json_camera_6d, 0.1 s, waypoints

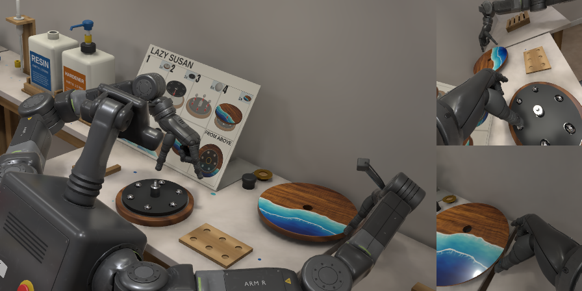R 332 177 1583, -50 63 60, 51 -35 79, 72, tips 15 -12 123, 16 105 124, 6 44 74, -9 41 66, -21 39 60. L -95 62 1644, -8 96 25, -94 -16 31, 69, tips 15 12 123, 15 -101 125, 7 -44 74, -10 -40 66, -21 -39 60. Camera 890, 7 -89 -45
{"right": {"position": [0.332, 0.177, 1.583], "rotation": [-0.701, -0.698, 0.147, 0.510, -0.347, 0.787], "gripper": 0.072, "thumb": [0.015, -0.012, 0.123], "index": [0.016, 0.105, 0.124], "middle": [0.006, 0.044, 0.074], "ring": [-0.009, 0.041, 0.066], "little": [-0.021, 0.039, 0.060]}, "left": {"position": [-0.095, 0.062, 1.644], "rotation": [-0.343, 0.213, -0.915, -0.936, -0.161, 0.313], "gripper": 0.069, "thumb": [0.015, 0.012, 0.123], "index": [0.015, -0.101, 0.125], "middle": [0.007, -0.044, 0.074], "ring": [-0.010, -0.040, 0.066], "little": [-0.021, -0.039, 0.060]}}

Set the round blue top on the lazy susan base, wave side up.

{"right": {"position": [0.332, 0.176, 1.582], "rotation": [-0.703, -0.694, 0.155, 0.512, -0.343, 0.788], "gripper": 0.071, "thumb": [0.015, -0.012, 0.123], "index": [0.016, 0.106, 0.124], "middle": [0.006, 0.044, 0.075], "ring": [-0.010, 0.041, 0.066], "little": [-0.022, 0.038, 0.061]}, "left": {"position": [-0.056, 0.060, 1.653], "rotation": [-0.047, 0.200, -0.979, -0.999, -0.024, 0.043], "gripper": 0.070, "thumb": [0.015, 0.012, 0.123], "index": [0.015, -0.105, 0.124], "middle": [0.007, -0.044, 0.073], "ring": [-0.010, -0.040, 0.065], "little": [-0.022, -0.040, 0.059]}}
